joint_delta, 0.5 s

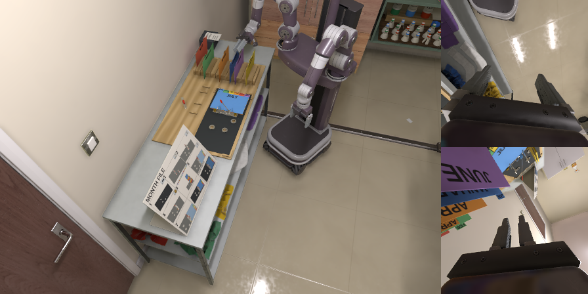R joints 73 7 41 125 -90 -77 30, 338 -349 235, 94 26 -23, -16 91 38, 20. L joints 7 12 36 101 0 32 -7, 403 229 113, 0 0 -100, 0 100 0, 94. Torso joints 690. Base. Camera 1416 864 1482, -34 -47 -81, -75 65 -6

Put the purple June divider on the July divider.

R709640492322195484370500 L499499500500499499502500 B500500500
